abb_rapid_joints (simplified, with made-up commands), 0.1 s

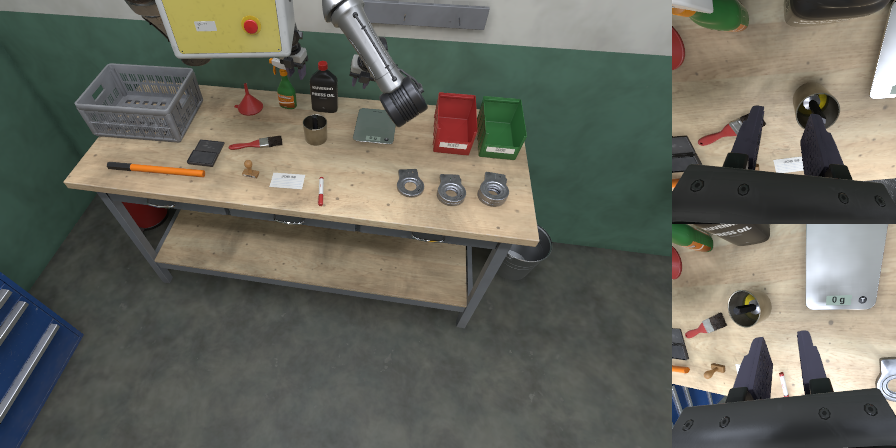R joints -45 33 13 134 39 -65 17, 225 -342 1202, 36 21 -91, -3 -97 -24, 28. L joints 34 3 -77 89 28 -88 53, 365 -103 1151, 11 -7 -99, -41 -91 2, 40. Torso joints 776. Base. Camera -1059 -289 2053, 60 2 -80, 1 -100 -2
T_ROB_R: MoveAbsJ [-44.7,32.7,12.6,134.0,39.4,-65.1,16.5], v10, fine, tool0;
T_ROB_R: g_MoveTo 28.4;
T_ROB_L: MoveAbsJ [33.7,3.1,-76.9,89.2,28.0,-88.3,52.9], v10, fine, tool0;
T_ROB_L: g_MoveTo 39.8;
Set_torso [775.9];
Set_base [0.0,0.0,0.0];

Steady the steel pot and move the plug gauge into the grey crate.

T_ROB_R: MoveAbsJ [-44.5,32.5,12.3,133.9,39.2,-65.1,16.5], v20, fine, tool0;
T_ROB_L: MoveAbsJ [33.6,3.2,-76.9,89.2,27.9,-88.3,53.0], v10, fine, tool0;
Set_base [0.0,0.1,0.0];
